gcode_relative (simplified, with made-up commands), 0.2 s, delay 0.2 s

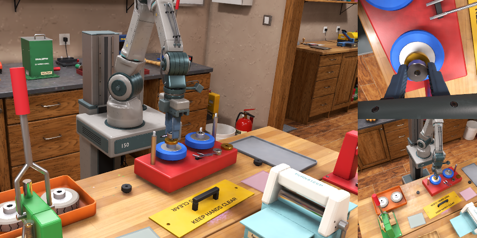R 440 -60 150, 1 0 -100, 99 -12 1, 31. Base. Camera 1319 -788 599, -72 61 -33, 63 77 7

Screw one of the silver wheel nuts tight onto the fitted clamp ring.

G91 G1 X-0.2 Y0.0 Z-0.3 A0.0 B0.0 C0.0 S20.9
